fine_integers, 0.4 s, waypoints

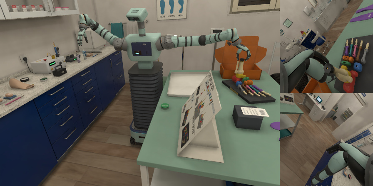R 391 -400 396, 0 0 -100, 100 0 0, 81, tips 13 -10 103, 18 89 104, 3 90 105. L 252 807 219, 0 0 -100, -26 -97 0, 36, tips 13 -15 105, 18 -63 105, 3 -64 105. Base. Camera 1639 436 600, -86 -27 -44, -27 96 -8
39117,-40048,39619,-22209,-22196,-31,8060,1260,-1036,10329,1783,8899,10428,339,8962,10528,25209,80733,21882,-31129,4092,-42,3588,1281,-1502,10469,1774,-6324,10517,325,-6377,10484,0,0,0

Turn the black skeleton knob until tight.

39182,-40009,39617,-22202,-22193,-32,8060,1258,-1031,10331,1785,8896,10429,337,8961,10529,25367,80768,21712,-30425,-7820,-2,2695,1281,-2102,10469,1774,-5824,10518,325,-5978,10484,-8,-12,2
